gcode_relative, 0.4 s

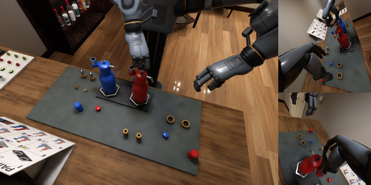R 517 57 291, -1 3 -100, 87 50 1, 1, tips 17 33 107, 25 56 108, 6 44 65, -13 42 58. L 540 318 308, 0 0 -100, -51 86 0, 69, tips 17 -4 124, 27 -89 125, 6 -89 125, -13 -41 66. Base. Camera 910 147 704, -54 -13 -83, -28 96 4

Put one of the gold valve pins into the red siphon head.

T1 G91 G1 X-0.9 Y-1.0 Z-2.9 A0.0 B0.0 C0.0 S0.0
